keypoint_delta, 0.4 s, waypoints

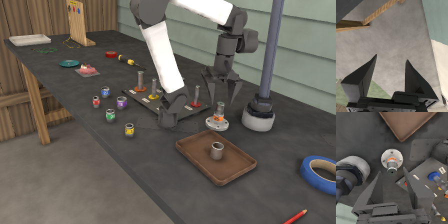R 191 340 682, 0 100 -1, -99 0 -10, 56. L 595 318 286, 0 100 3, 100 0 0, 75. Camera 424, 3 49 87, 100 -6 0

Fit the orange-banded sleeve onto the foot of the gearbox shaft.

R500461467497500488505500512 L500500500
